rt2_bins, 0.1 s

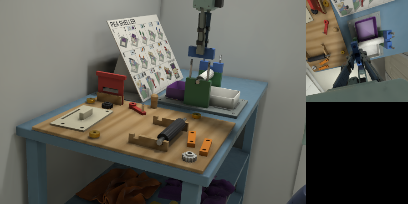R 441 -171 1070, 0 0 -100, 0 -100 0, 19. Base. Camera 116 995 1262, 36 -88 -31, -91 -40 6

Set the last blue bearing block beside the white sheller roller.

0 127 128 126 128 128 128 255 128 128 128
